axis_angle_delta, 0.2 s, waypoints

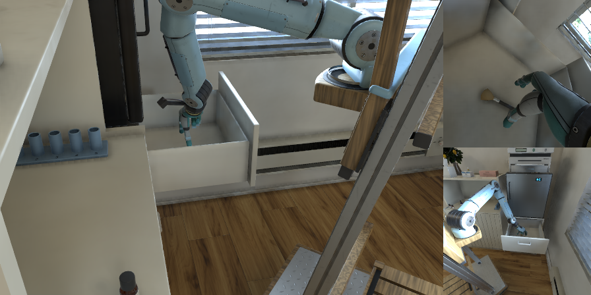R 754 -73 626, 1 0 -100, 72 -70 1, 85, tips 14 -3 124, 24 95 127, 6 98 125, -10 40 66, -21 39 59. Camera -1 942 1311, 45 -74 -50, -85 -53 2

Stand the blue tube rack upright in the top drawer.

position: -1.7 2.9 4.7; rotation: 0.54 -0.68 0.50 6.5; gripper: 7.2; thumb: 0.1 0.6 0.0; index: 0.0 -0.5 -0.2; middle: 0.0 -1.1 0.0; ring: 0.0 0.0 0.0; little: 0.1 0.0 0.0
